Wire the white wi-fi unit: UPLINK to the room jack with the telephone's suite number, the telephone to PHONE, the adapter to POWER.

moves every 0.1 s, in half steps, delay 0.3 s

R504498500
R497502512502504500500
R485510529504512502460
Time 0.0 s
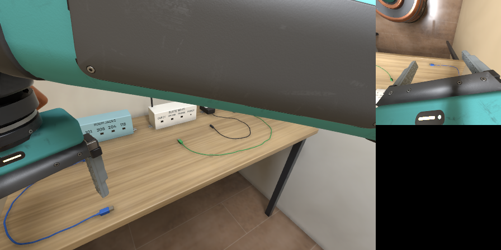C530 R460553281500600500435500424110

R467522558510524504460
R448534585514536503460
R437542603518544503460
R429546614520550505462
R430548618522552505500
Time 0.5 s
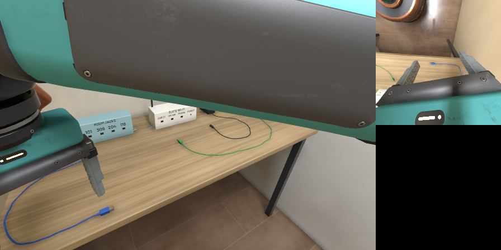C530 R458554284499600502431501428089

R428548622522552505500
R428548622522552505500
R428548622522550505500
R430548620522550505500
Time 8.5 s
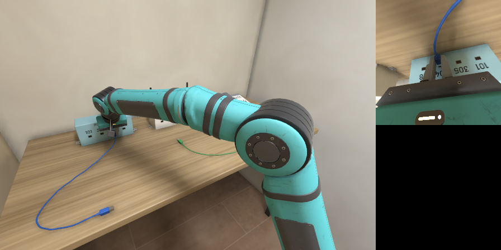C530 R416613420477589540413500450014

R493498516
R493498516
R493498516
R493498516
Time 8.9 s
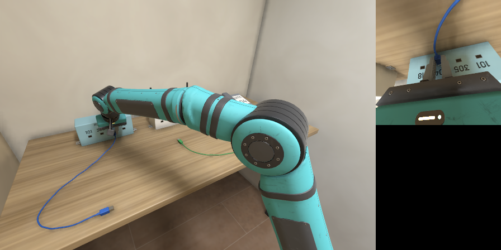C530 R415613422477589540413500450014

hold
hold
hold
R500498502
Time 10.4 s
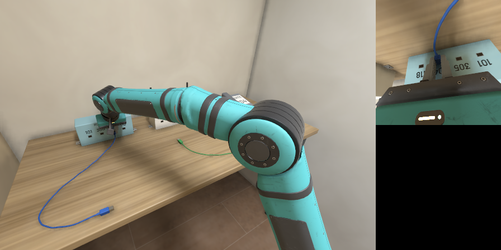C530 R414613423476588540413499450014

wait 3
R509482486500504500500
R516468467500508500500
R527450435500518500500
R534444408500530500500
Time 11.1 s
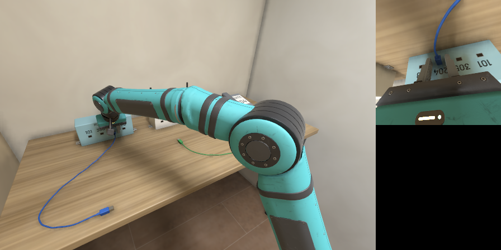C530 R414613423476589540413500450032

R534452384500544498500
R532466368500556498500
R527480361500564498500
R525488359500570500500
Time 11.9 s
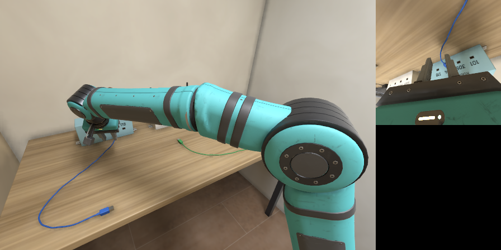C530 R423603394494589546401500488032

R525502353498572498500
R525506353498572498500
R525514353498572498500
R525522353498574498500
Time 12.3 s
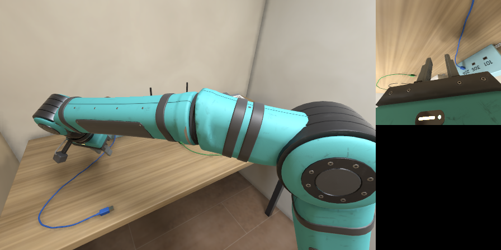C530 R427602371512589545404499528032

R523532359498572498500
R522538369498568498500
R517536393498554498500
R512532421496540498500
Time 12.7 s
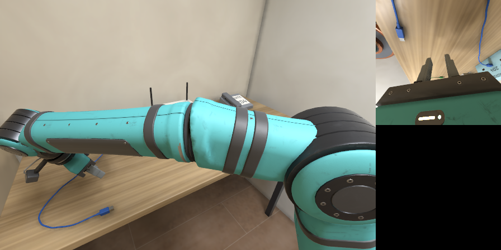C530 R431604348528589537422499563032

R508520456496524500500
hold
R504502492
hold
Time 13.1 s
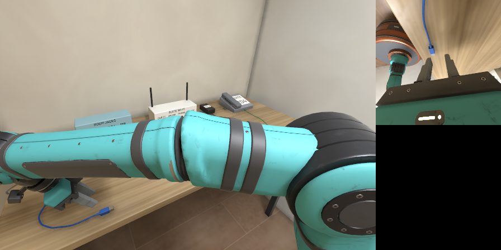C530 R434610329539589526446499584032

hold
hold
R510512504500506500500
R520528507500510500500
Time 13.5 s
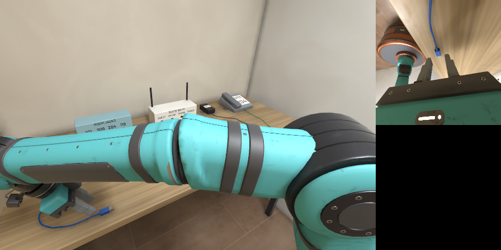C530 R435612327540589522451500587032

R526542509500512500500
R526544509500510500500
R520540507500508500500
R518534507
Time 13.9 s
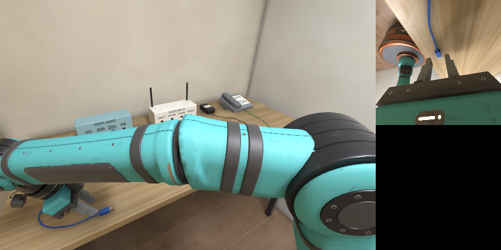C530 R436614327541589521454500589032

R512522505
hold
hold
hold
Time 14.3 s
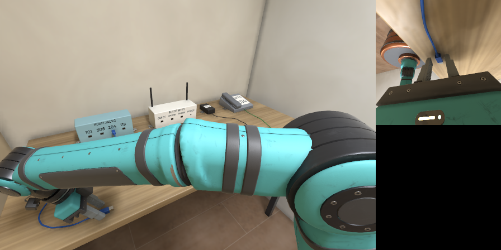C530 R439621329542589519457500590032

hold
R502496500500500500468
hold
hold
hold
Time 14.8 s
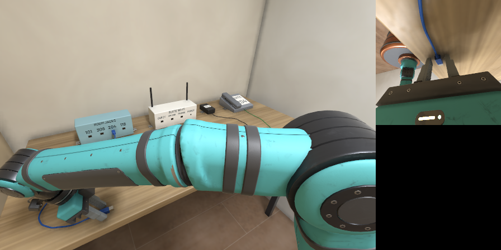C530 R440622329542589519457500590032

R504486504
R506466508500496500500
R515436523500492500500
R526410541500484500500
R541402568502474502500
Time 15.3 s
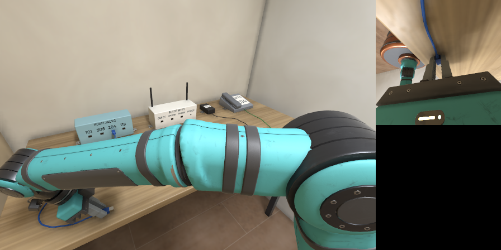C530 R440622329542589519457500590014

R555414591502464502500
R565440611502456502500
R572470623502452500500
R576490630502448500500
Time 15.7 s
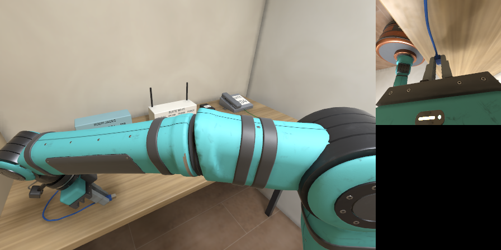C530 R442611334540589522451501587014

R577500632502448500500
R577504632502446500500
R576504630502446500500
R576506630502446500500
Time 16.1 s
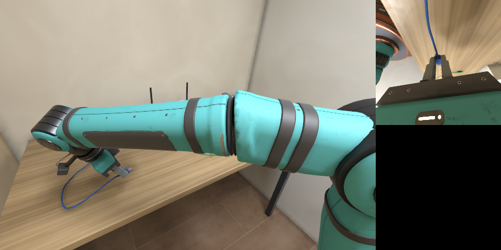C530 R452604353533589531431500572014

R576506630502446500500
R574506631502448500500
R574506629502448502500
R574506629502448502500
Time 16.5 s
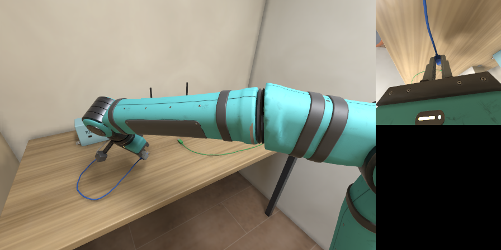C530 R463604374523589539413501549014

R574506629502446502500
R574506629502446500500
R572506629502446500500
R564508631502446500500
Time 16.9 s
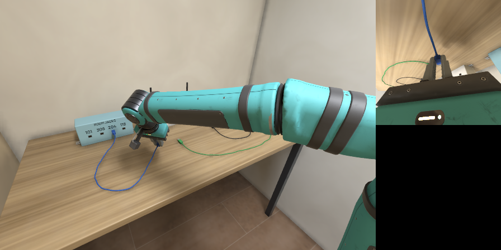C530 R474606395510589544402500522014

R556510631502448502500
R542512628502450502500
R530512619502454502500
R511514610502458502500
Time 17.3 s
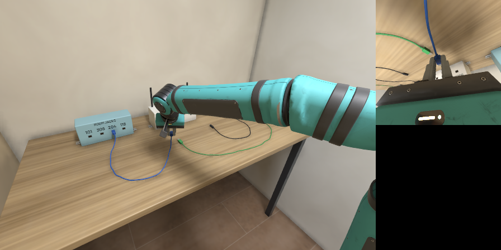C530 R485607416497589545400501492014

R495516602502462500500
R482516589502468500500
R478516573502474500500
R480512549
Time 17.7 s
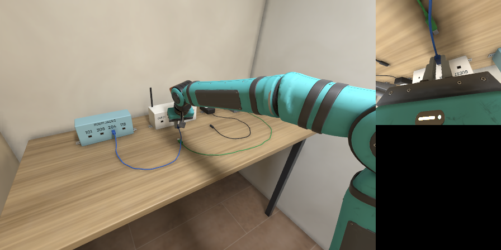C530 R490609436485589543406500466014

R487504527500490502500
hold
hold
R500498498500500500500
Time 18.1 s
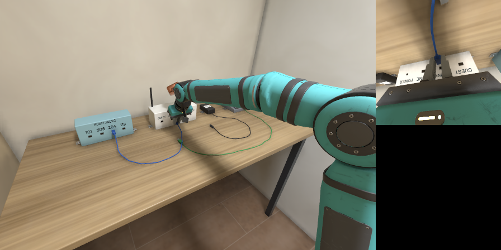C530 R487612449478589540413501451014

hold
R500498498
R498496502
R498496506
R496498510
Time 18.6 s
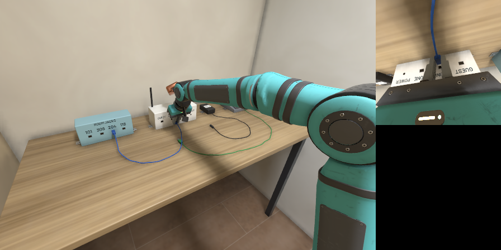C530 R486613450477589540413500450014

R495498512
R495498512
R492496510
R492496510
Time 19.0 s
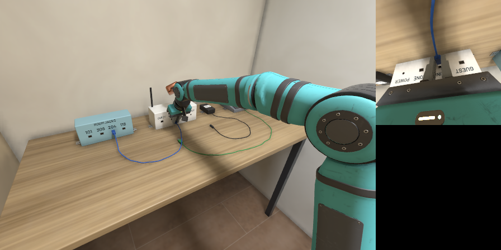C530 R485613452477589539413500450014

R492496510
R492496510
R493498512
R493498514
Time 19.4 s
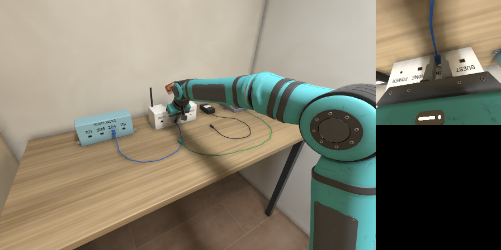C530 R484613454477589540413500450014

R493498514
R491498516
R491498516
R493498514
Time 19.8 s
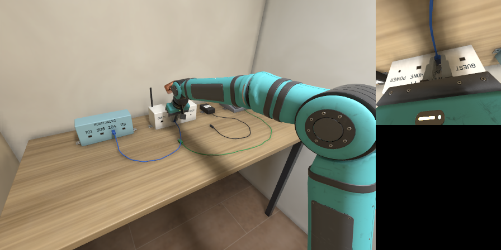C530 R483613455477589539413500450014

hold
hold
R498498502
R502498494
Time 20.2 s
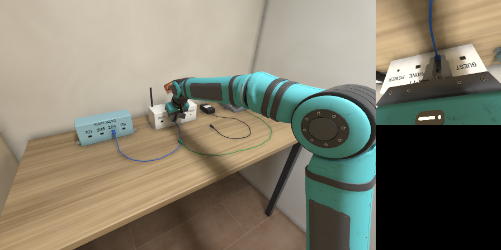C530 R483612456478590538413500450014

R504498492
hold
hold
hold
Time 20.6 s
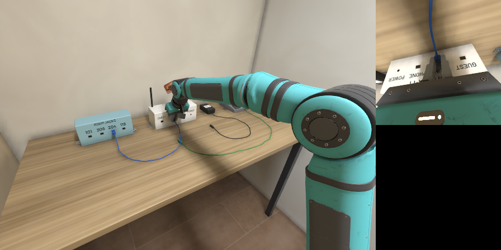C530 R483613456477589539413500450014

R502496496500500500500
hold
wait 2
R502496496500500500518
hold
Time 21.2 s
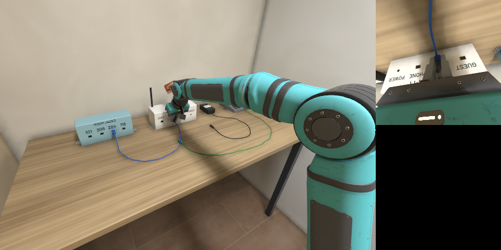C530 R483613456477589540413500450014

hold
hold
hold
hold
